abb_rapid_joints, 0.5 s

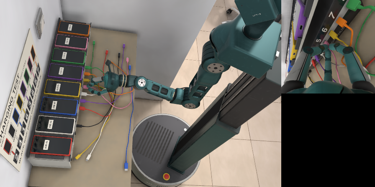R joints -15 -9 111 67 -12 115, 526 162 63, 76 37 -54, -48 -23 -84, 5, tips 0 -9 152, 10 6 152, -10 6 153. Torso joints 663. Base. Camera 205 733 1228, 7 -49 -87, -89 -41 17
MoveAbsJ [-14.5,-8.7,111.1,67.0,-12.0,115.0], vmax, fine, tool0;
g_MoveTo 4.9;
Set_thumb [0.0,-8.9,151.6];
Set_index [10.0,5.7,152.2];
Set_middle [-10.2,5.9,152.7];
Set_torso [663.2];
Set_base [0.0,0.0,0.0];

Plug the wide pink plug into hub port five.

MoveAbsJ [-15.1,-6.3,108.7,65.8,-11.5,116.2], vmax, fine, tool0;
g_MoveTo 6.1;
Set_thumb [0.0,-12.7,152.5];
Set_index [11.0,6.8,152.7];
Set_middle [-10.4,6.3,152.4];
Set_base [0.2,0.0,0.0];
